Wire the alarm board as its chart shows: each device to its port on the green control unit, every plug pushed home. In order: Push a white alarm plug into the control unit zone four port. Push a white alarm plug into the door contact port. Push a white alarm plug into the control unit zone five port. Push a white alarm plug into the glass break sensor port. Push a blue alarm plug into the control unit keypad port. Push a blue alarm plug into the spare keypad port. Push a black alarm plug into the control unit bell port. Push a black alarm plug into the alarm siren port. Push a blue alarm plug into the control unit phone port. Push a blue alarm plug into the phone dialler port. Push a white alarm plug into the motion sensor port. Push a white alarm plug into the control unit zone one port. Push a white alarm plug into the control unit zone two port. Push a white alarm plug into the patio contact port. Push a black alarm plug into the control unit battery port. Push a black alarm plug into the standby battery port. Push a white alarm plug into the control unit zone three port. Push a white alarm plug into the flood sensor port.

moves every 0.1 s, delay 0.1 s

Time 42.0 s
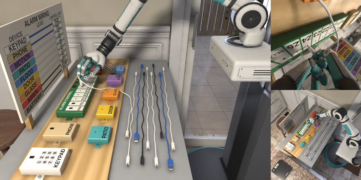C529 R436613482442561446440423477015t500531589i505500640m499494626r492504643l516506606e539498498

R503504500508504494500
R502503500510504493500
R501502500507503495500
hold
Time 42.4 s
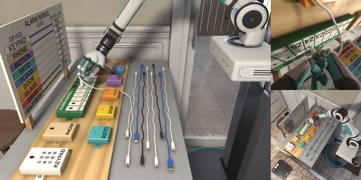C529 R437614483445572458433432472015t500531590i505500640m499494626r492504643l516506606e540495494

hold
hold
R502504500
R503506500
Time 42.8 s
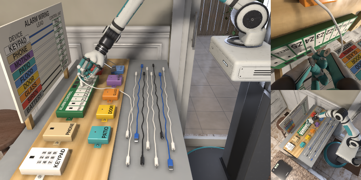C529 R436614483445572459432432472015t500531589i505500640m499494626r492505643l516505606e540495494

R503509501
R503511501
R503512500
R503513500
